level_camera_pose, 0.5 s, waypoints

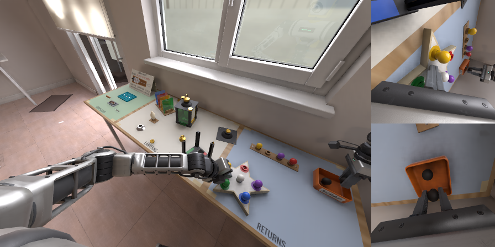R 624 493 202, 3 98 -20, 61 14 78, 26. L 183 516 239, 71 69 14, 68 -73 7, 0. Base. Camera 555, 0 68 74, 100 0 0
R656623301503598480561514578026 L546629310571569514568427507000 B500500500

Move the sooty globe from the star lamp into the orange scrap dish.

R656632299503598480561514578036 L545633310569571514571430508000
